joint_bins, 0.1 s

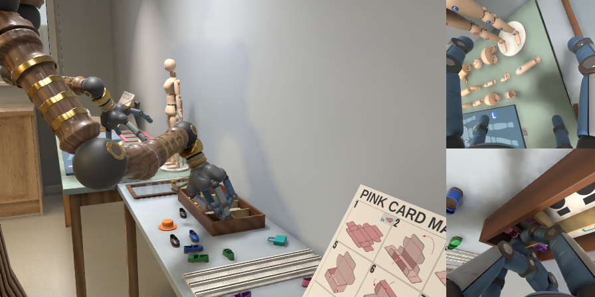R joints 50 40 -101 104 12 -95 47, 648 -182 34, 37 -28 -88, 93 17 33, 0, tips 0 35 115, 11 2 175, 0 -8 140, -11 0 177. L joints 107 69 -129 144 8 -81 165, 447 467 180, 52 35 -78, 45 -89 -10, 195, tips 0 110 179, 110 0 179, 0 -110 179, -110 0 179. Torso joints 459. Base. Camera 278 -1301 500, 30 93 -21, 95 -31 0

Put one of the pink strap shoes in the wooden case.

128 128 128 129 128 127 128 0 128 127 127 129 127 127 128 128 128 129 128 128 128 128 128 128 128 128 128 255 128 128 128 128 128 128 128 128 128 128 128 128 128 128 128 128
